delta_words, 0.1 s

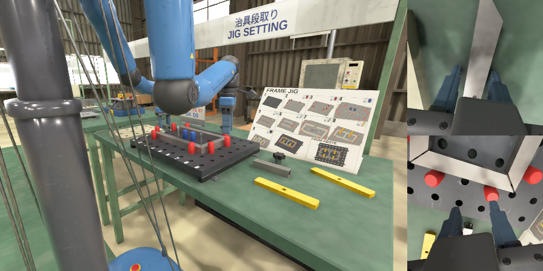R 90 184 704, 2 100 0, 27 0 96, 42. L -251 291 1193, 0 100 0, 77 0 64, 42. Base. Camera 306, 0 29 96, 100 0 0

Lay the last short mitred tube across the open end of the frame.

R right 11 near 9 cw 21 L right 0 B500500500
